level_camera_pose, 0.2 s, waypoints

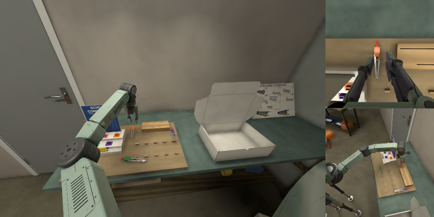R -204 454 612, -6 98 18, 99 4 11, 30. Base. Camera 567, 0 51 86, 100 0 0
R449614403494598518599504511030 B500500500

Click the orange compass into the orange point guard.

R446617406495600501599505511030
